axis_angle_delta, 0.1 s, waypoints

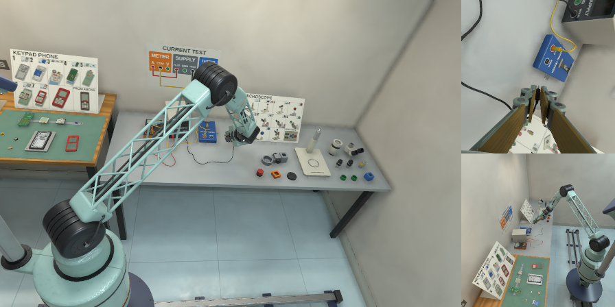R 908 -441 818, 66 26 -71, 59 41 70, 10. Base. Camera -419 -396 1940, 73 -5 -69, 10 -98 17

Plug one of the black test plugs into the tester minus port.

position: 0.1 1.4 0.5; rotation: -0.59 -0.16 0.79 13.3; gripper: 0.0
